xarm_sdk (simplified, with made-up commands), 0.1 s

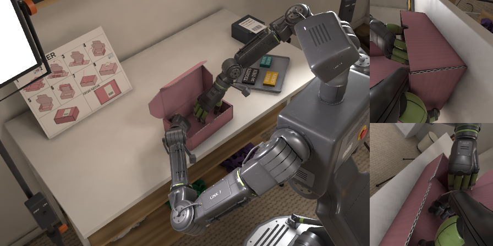R 502 -43 823, 19 -3 -98, 14 99 0, 54, tips 15 12 124, 21 81 125, 4 82 125, -13 82 121, -27 84 110. L 555 110 829, 72 0 -69, 1 100 0, 18, tips 11 -29 124, 17 -61 125, 5 -63 124, -12 -62 121, -29 -64 110. Base. Camera -294 837 2017, 51 -48 -72, -74 -67 -9
right.set_servo_cartesian([502.4, -43.1, 822.9, -180.0, 11.4, 171.8])
right.set_gripper_position(478)
right.move_thumb(14.8, 12.3, 124.0)
right.move_index(20.8, 81.0, 125.1)
right.move_middle(4.4, 81.7, 125.1)
right.move_ring(-12.7, 82.0, 121.3)
right.move_little(-27.4, 83.5, 109.5)
left.set_servo_cartesian([555.2, 110.4, 828.9, 179.7, 46.2, 179.5])
left.set_gripper_position(159)
left.move_thumb(11.4, -28.9, 123.6)
left.move_index(16.6, -61.3, 124.7)
left.move_middle(4.5, -62.5, 124.1)
left.move_ring(-12.3, -62.4, 120.9)
left.move_little(-29.3, -63.6, 110.0)
base.move(0.0, 0.0, 0.0)

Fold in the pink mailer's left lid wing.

right.set_servo_cartesian([502.2, -42.8, 806.6, -180.1, 11.9, 172.1])
right.set_gripper_position(477)
right.move_thumb(14.8, 12.1, 124.0)
right.move_index(20.7, 81.2, 125.1)
right.move_middle(4.5, 81.8, 125.1)
right.move_ring(-12.7, 82.2, 121.3)
right.move_little(-27.4, 82.6, 109.4)
left.set_servo_cartesian([553.2, 109.4, 835.5, 180.3, 44.1, 178.9])
left.set_gripper_position(247)
left.move_thumb(14.1, -22.7, 124.6)
left.move_index(19.8, -70.4, 125.8)
left.move_middle(4.5, -70.1, 125.1)
left.move_ring(-12.3, -70.4, 121.9)
left.move_little(-28.3, -72.1, 109.0)
base.move(0.0, 0.2, 0.0)
